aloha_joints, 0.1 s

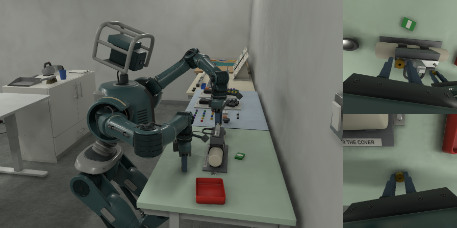R joints 96 47 -96 131 -89 86 -112, 331 -146 18, 1 0 -100, 26 -97 0, 22. L joints 128 19 -117 93 -54 78 55, 447 59 145, 1 0 -100, -11 -99 0, 37. Torso joints 250. Base. Camera 537 -1246 598, -22 93 -30, 97 23 0
[2.241, 0.324, -2.042, 1.619, -0.942, 1.359, 0.961, 0.33, 1.673, 0.817, -1.677, 2.281, -1.549, 1.501, -1.946, 0.20, 0.250, 0.000, 0.000, 0.000]

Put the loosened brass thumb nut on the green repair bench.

[2.240, 0.324, -2.042, 1.617, -0.942, 1.360, 0.959, 0.33, 1.661, 0.817, -1.685, 2.280, -1.567, 1.493, -1.948, 0.00, 0.250, 0.000, 0.000, 0.000]
